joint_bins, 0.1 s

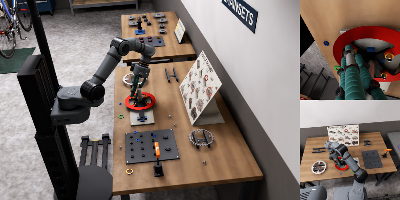R joints 22 -63 44 81 -28 100 -117, 421 146 51, -38 -28 -88, 71 52 -47, 21. Torso joints 718. Base. Camera 448 -1403 1070, 4 82 -57, 100 -8 -5

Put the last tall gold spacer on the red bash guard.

128 128 128 128 128 128 128 71 128 128 128 128
